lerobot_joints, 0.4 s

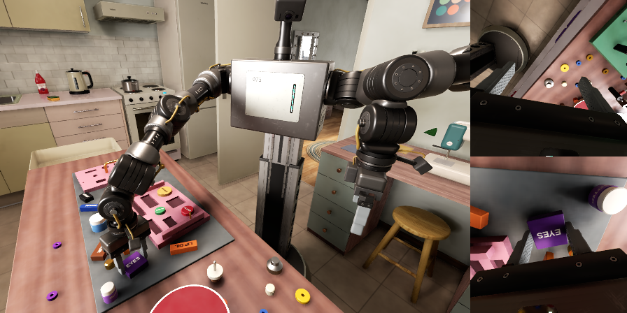R joints 83 -3 -135 27 -59 35 -128, 681 -185 873, 0 0 -100, 99 -16 0, 56. L joints 117 48 -115 121 -77 13 70, 451 330 1083, 0 0 -100, 100 0 0, 110. Torso joints 811. Base. Camera 947 266 1413, -80 -41 -43, -46 89 2
{"right_j1.pos": 82.7, "right_j2.pos": -3.0, "right_j3.pos": -135.1, "right_j4.pos": 26.6, "right_j5.pos": -58.7, "right_j6.pos": 34.7, "right_j7.pos": -127.9, "right_grip.pos": 51, "left_j1.pos": 117.2, "left_j2.pos": 48.1, "left_j3.pos": -115.0, "left_j4.pos": 120.9, "left_j5.pos": -77.4, "left_j6.pos": 13.3, "left_j7.pos": 70.4, "left_grip.pos": 100, "t1.pos": 811.1, "forward.pos": 0.0, "left.pos": 0.0, "turn_left.pos": 0.0}

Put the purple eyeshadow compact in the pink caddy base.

{"right_j1.pos": 86.6, "right_j2.pos": 0.7, "right_j3.pos": -128.6, "right_j4.pos": 34.6, "right_j5.pos": -62.5, "right_j6.pos": 28.8, "right_j7.pos": -127.9, "right_grip.pos": 45, "left_j1.pos": 117.2, "left_j2.pos": 48.1, "left_j3.pos": -115.0, "left_j4.pos": 121.1, "left_j5.pos": -77.4, "left_j6.pos": 13.2, "left_j7.pos": 70.5, "left_grip.pos": 100, "t1.pos": 811.2, "forward.pos": 0.0, "left.pos": 0.0, "turn_left.pos": 0.0}
